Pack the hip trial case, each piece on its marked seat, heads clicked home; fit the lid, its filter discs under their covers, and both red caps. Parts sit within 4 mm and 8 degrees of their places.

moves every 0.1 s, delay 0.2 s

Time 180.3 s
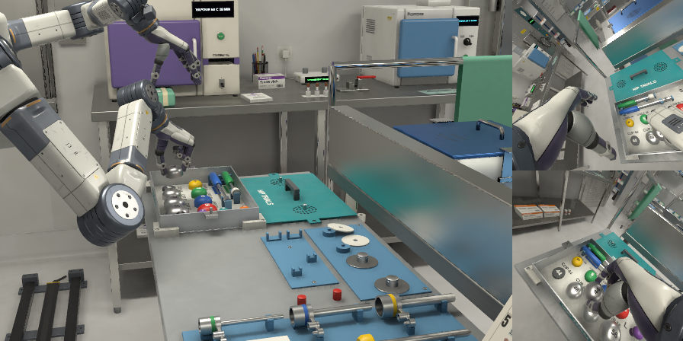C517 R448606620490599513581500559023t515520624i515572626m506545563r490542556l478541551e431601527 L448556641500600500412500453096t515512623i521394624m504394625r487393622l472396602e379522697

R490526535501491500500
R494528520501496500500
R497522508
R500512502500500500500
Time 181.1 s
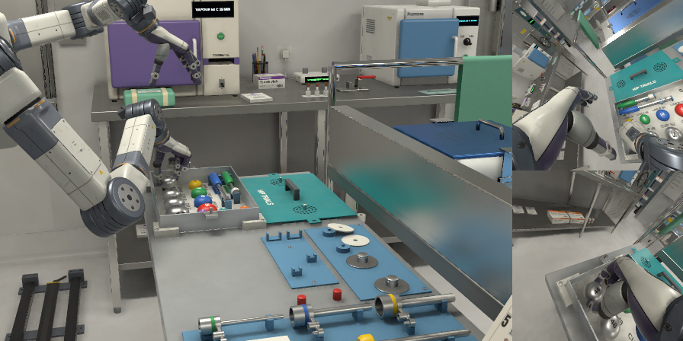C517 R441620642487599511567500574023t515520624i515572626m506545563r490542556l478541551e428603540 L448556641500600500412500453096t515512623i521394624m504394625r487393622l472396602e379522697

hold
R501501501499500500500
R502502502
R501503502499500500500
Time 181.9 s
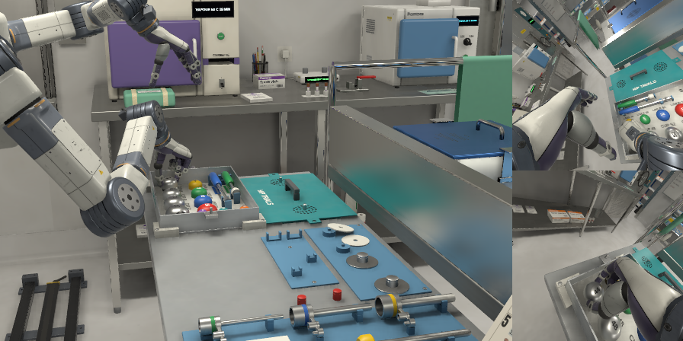C517 R442621642487599511567501574023t515520624i515572626m506545563r490542556l478541551e428603541 L448556641500600500412500453096t515512623i521394624m504394625r487393622l472396602e379522697

R500505500t502509498i501492498
Rt500503500i500497500
Rt500499500i500501500r500499500
Rt499497500i500503500r500499500
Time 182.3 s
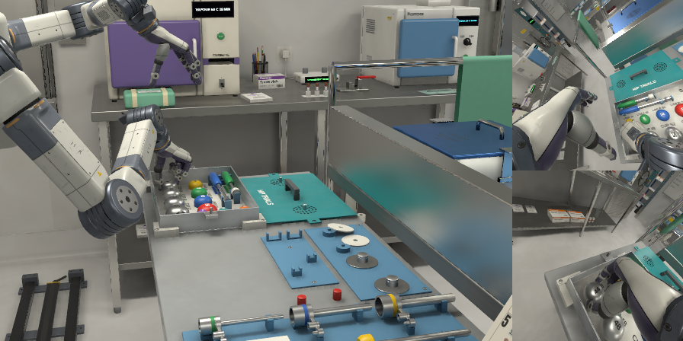C517 R442623642487599511567501574023t516520624i515572626m506545563r490543556l478541551e427603540 L448556641500600500412500453096t515512623i521394624m504394625r487393622l472396602e379522697

Rt499496500i500504500
Rt500496500
Rt500498500i500503500m500500501
R500499500t500501500m500499505r500498503l501498502 L500499500
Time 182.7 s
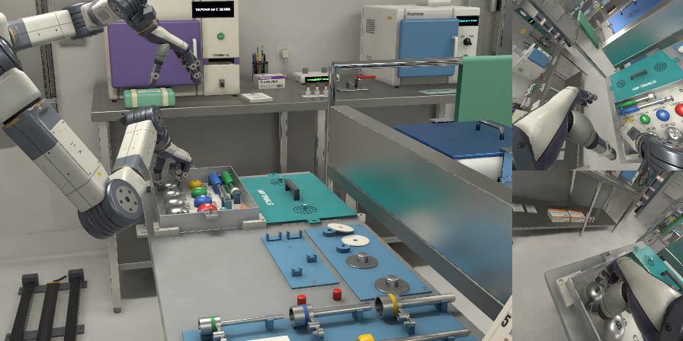C517 R442624642487599511567501574028t515517624i515575626m506545563r490542556l478541551e427603540 L448556641500600500412500453096t515512623i521394624m504394625r487393622l472396602e379522697

R500494500t500501500i500500499m500500506r500499506l500498505e502494500 L500495500e500495500
R500486500m500500506r500499505l500499504e502485500 L500487500e500487500
R501479500m500500505r500500503l500499503e501479500 L500479500e500480500
R500476500m500499504r500500502l500500502e501477501 L499476500e500477500
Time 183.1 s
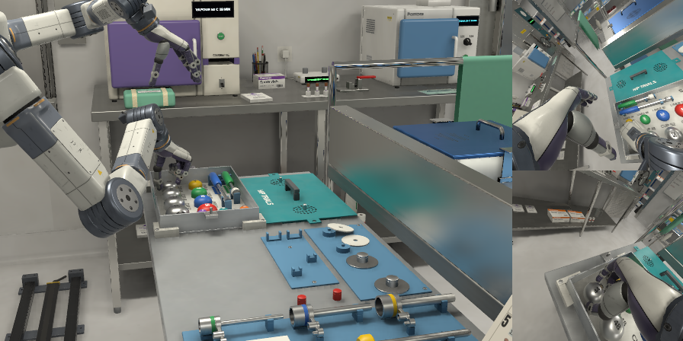C517 R442622642487599511567501574029t515516624i515577625m506545568r490540560l478539554e427603540 L449554641500600500412500453096t515512623i521394624m504394625r487393622l472396602e379521697

R500478500m500499504r500500502e500478501 L499478500e500478500
R500483500r500500502l501500502e499480500 L500483500e500481500
R500491500r500500502l501500502e499489499 L501491500
R500498500r500500502
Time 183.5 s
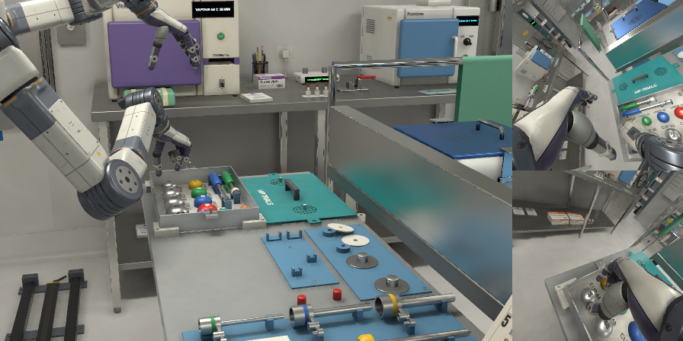C517 R442612642487599511567501574029t515516624i515577625m506544573r490540563l478539557e428593540 L448544641500600500412500453096t515512623i521394624m504394625r487393622l472396602e379512697

Rr500500502l500500502
hold
hold
R505495499500501500500
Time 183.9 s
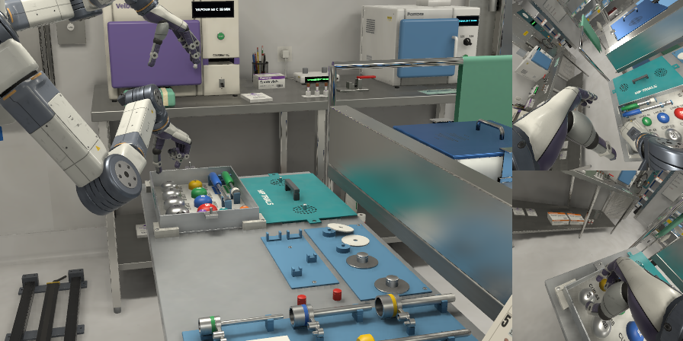C517 R442611642487599511567501574029t515516624i515577625m506544574r490540566l479539559e427591540 L449543641500600500412500453096t515512623i521394624m504394625r487393622l472396602e379509697

R509492498
R507494499
hold
R500500500
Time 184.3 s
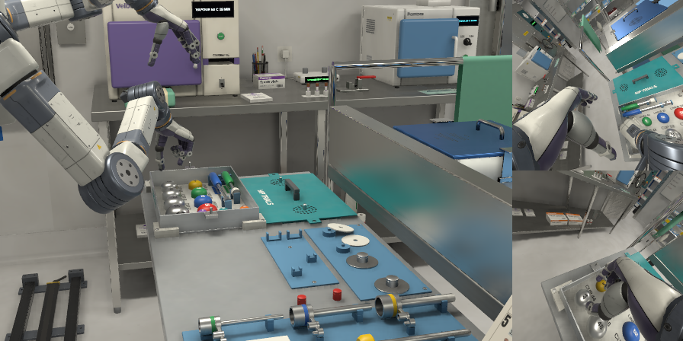C517 R444609642487599511568501573029t515516624i515577625m506544574r490540566l479539560e428590540 L448543641500600500412500453096t515512623i521394624m504394625r487393622l472396602e379509697

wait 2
Rt500497500i501504501m500500504r500500501
Rt500489502i502513502m499501521r500498512l501499504
Rt500479501i504523501m498522542r498512541l501500525
Rt500476498i505523498m498555545r497546554l497523546
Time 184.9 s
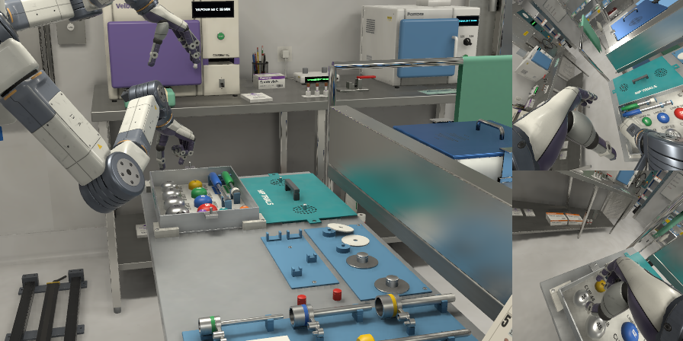C517 R444609642487599511568501574031t515515624i515579626m506544576r490540567l479539560e429590540 L448543641500600500412500453096t515512623i521394624m504394625r487393622l472396602e379509697

Rt500482497i504516497m499554530r496564542l491557541
Rm500540510r499555516l492563519
Rm500519500r501525500l496541499
Rr501511498l500518493
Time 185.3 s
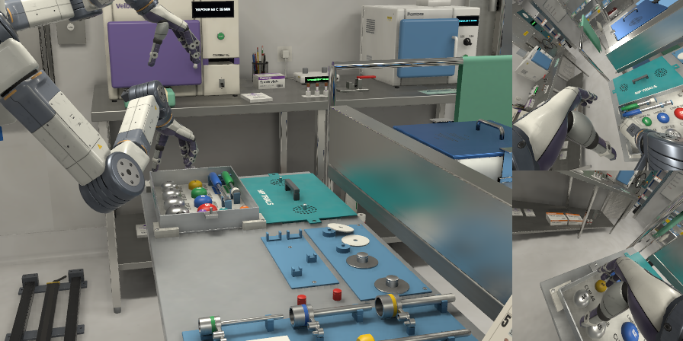C517 R444609642487599511568501574093t515490624i520603625m504594626r487588624l474574610e429590540 L448543641500600500412500453096t515512623i521394624m504394625r487393622l472396602e379509697

hold
R506500499499501499500t500511501i500488501m500488500r500489500l501495502
R518500497499503499500r500488500l500493504
R532500494499505499500t500515501i501486501m500488500r500489500
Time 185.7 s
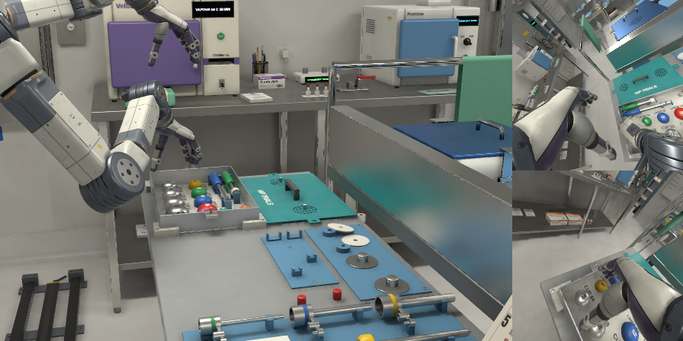C517 R444609642487599511568501574096t515488623i521606624m504606625r488606622l472603603e429590540 L448543641500600500412500453096t515512623i521394624m504394625r487393622l472396602e379509697

R543499491499508499500t500512500i501489500m500488500r500489500l500493503
R548499490498510499500t500513500i500488500m500488500r500488500l501492503
R549500490497512498500t500513500i500489500m500488500r500489500l501491502
R550499490497513497500t500512500i500489500m500488500r500488500l500486501
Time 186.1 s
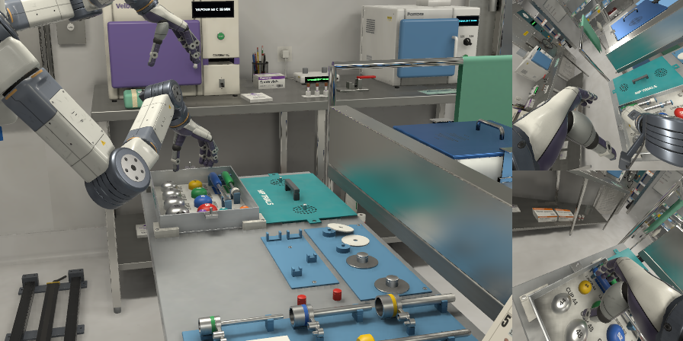C517 R459609639490599510574501567068t515505624i521588626m504589625r488589622l472593608e432587539 L448543641500600500412500453096t515512623i521394624m504394625r487393622l472396602e379509697

R549499490497513497500t500510500i500488500m500488500r500488500l500488500
R550500490497514498500t500509500i500489500m500489500r500488500l500490500
R550500491497514498500t500508500i500494500m500495500r500494500l500496500
R549500491496513497500t500502500i500497500m500496500r500497500l500496500e513484512
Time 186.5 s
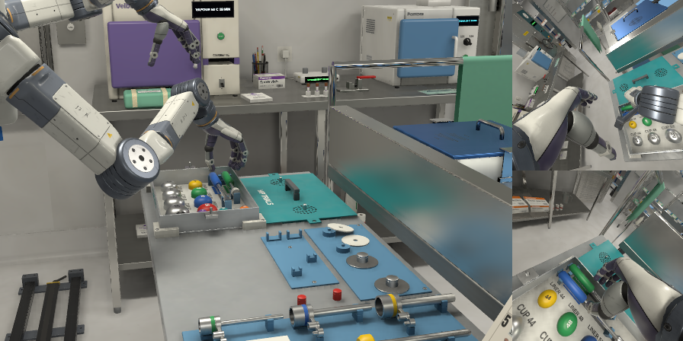C517 R480609635494600507585502552040t515519624i521573626m504574625r488574622l473578609e436583541 L448543641500600500412500453096t515512623i521394624m504394625r487393622l472396602e379509697

R549500491496513497500t500503500l500496500e514482512
R549501490497512498500t500502499i500497499l500496500
R549502490498511498500t500502500i500499500
R545503491498509498500 L500500500
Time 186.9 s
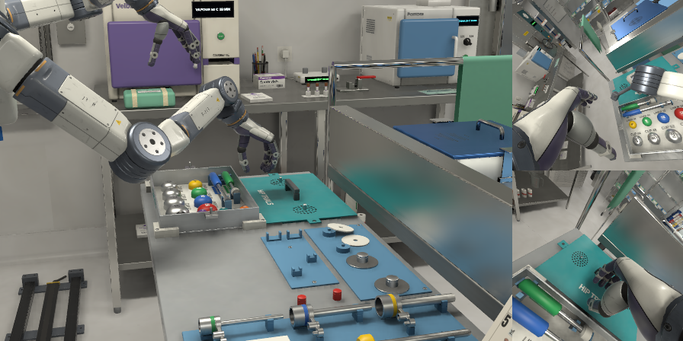C517 R498609631497600503593501537030t515523624i521569626m504569625r488569622l473573609e442577547 L448543641500600500412500453096t515512623i521394624m504394625r487393622l472396602e379509697

R538505493498507498500
R527505495499505498500
R514505498
R504504499
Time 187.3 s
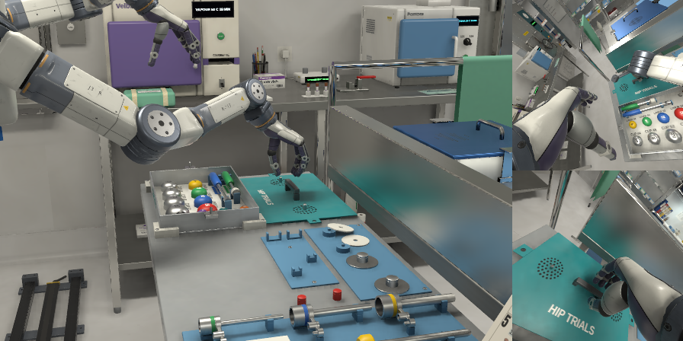C517 R519611627499600500597501523028t515525624i521568626m504568625r488569622l472571609e446569554 L449543641500600500412500453096t515512623i521394624m504394625r487393622l472396602e379509697

hold
hold
hold
R500508501
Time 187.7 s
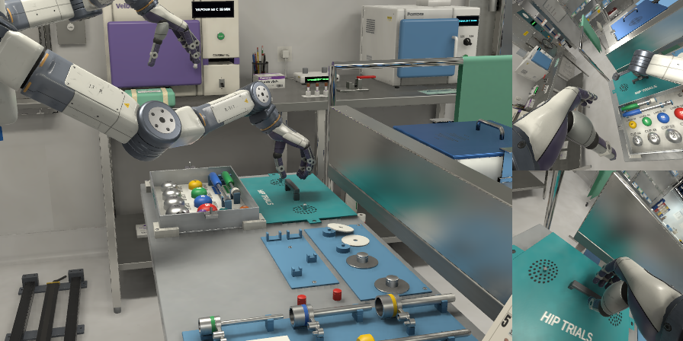C517 R521612627500600500598500522028t515525624i521568626m504568625r488569622l472571609e446568555 L448543641500600500412500453096t515512623i521394624m504394625r487393622l472396602e379509697

R500516501
R500517500
R500513500t500505500i500494500m500495500r500494500l500495500
R500508500
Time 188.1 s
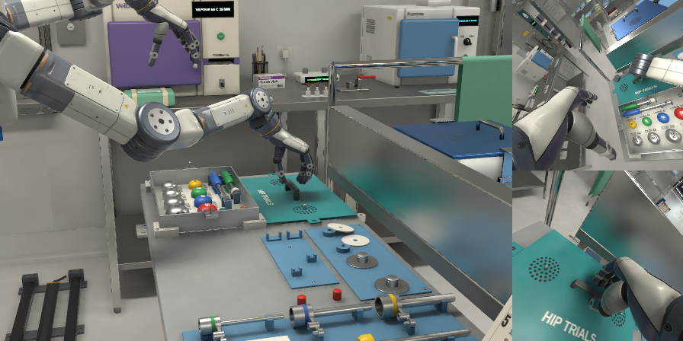C517 R521616627500600500598500522028t515525624i521568626m504568625r488569622l472571609e446569556 L448543641500600500412500453096t515512623i521394624m504394625r487393622l472396602e379509697

R499505500t500505500i500494500m500495500r500494500l500495500
R500502500t500504500i500494500m500495500r500494500l500494500
Rt500504500i500494500m500495500r500494500l500494500
Rt500504500i500493500m500495500r500494500l500494500
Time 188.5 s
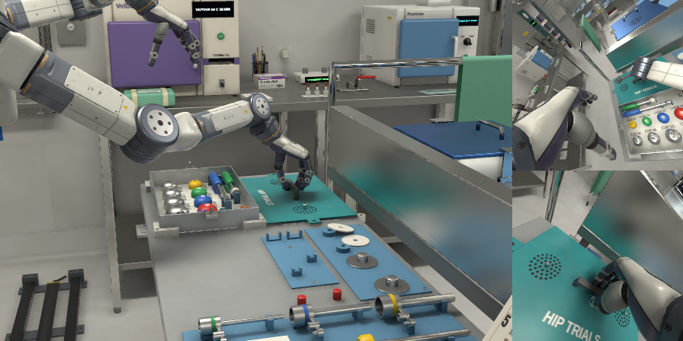C517 R521619627500600500598500522017t515530624i521562626m504563625r488563622l472566609e445569556 L448543641500600500412500453096t515512623i521394624m504394625r487393622l472396602e379509697

Rt500505500i500499499m500494500r500494499l500494500
Rt500503499i500496498m500499499r500498499l500494500
Rt501509497i499494498m500499499r500498499
Rt501515495i499491498m500498498r500497499
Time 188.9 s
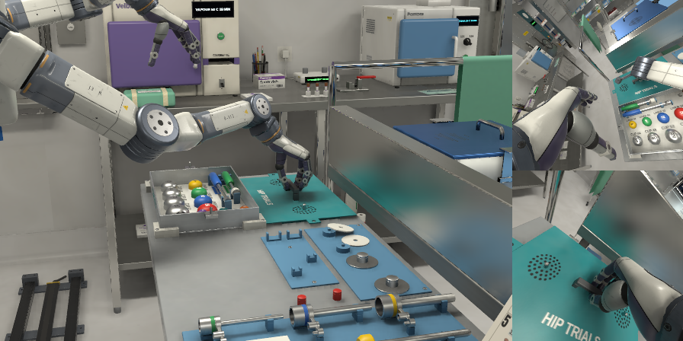C517 R521619627501600500598499522011t515532625i521558626m504558626r487558622l472558610e445569556 L449543641500600500412500453096t515512623i521394624m504394625r487393622l472396602e379509697

Rt501515495i499491497m500497498r500497499
Rt501515495i500490497m500495498l500498500
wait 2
R499499500
R499496500
R500488500500498500500
